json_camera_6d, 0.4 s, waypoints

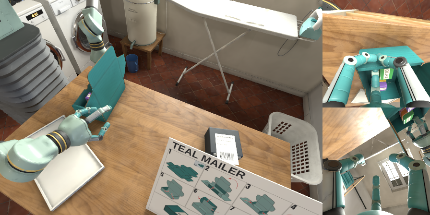R -204 26 562, 42 -39 82, -24 -92 -31, 63, tips 0 -39 146, 34 20 147, -35 20 147. L -279 -164 829, 2 69 73, 98 -16 13, 3, tips 0 6 145, 6 -3 140, -13 -11 146. Base. Camera 1466, 5 -58 -81
{"right": {"position": [-0.204, 0.026, 0.562], "rotation": [-0.876, 0.067, 0.477, -0.240, -0.919, -0.312], "gripper": 0.063, "thumb": [0.000, -0.039, 0.146], "index": [0.034, 0.020, 0.147], "middle": [-0.035, 0.020, 0.147]}, "left": {"position": [-0.279, -0.164, 0.829], "rotation": [-0.201, -0.711, 0.674, 0.980, -0.156, 0.127], "gripper": 0.003, "thumb": [0.000, 0.006, 0.145], "index": [0.006, -0.003, 0.140], "middle": [-0.013, -0.011, 0.146]}, "base": [0.000, 0.000, 0.000]}

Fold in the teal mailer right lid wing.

{"right": {"position": [-0.204, 0.025, 0.562], "rotation": [-0.877, 0.066, 0.477, -0.239, -0.919, -0.313], "gripper": 0.064, "thumb": [0.000, -0.040, 0.146], "index": [0.034, 0.020, 0.147], "middle": [-0.035, 0.020, 0.147]}, "left": {"position": [-0.279, -0.165, 0.829], "rotation": [-0.198, -0.711, 0.675, 0.980, -0.155, 0.124], "gripper": 0.017, "thumb": [0.000, -0.016, 0.129], "index": [-0.011, 0.006, 0.126], "middle": [0.018, 0.010, 0.121]}, "base": [0.000, 0.000, 0.000]}
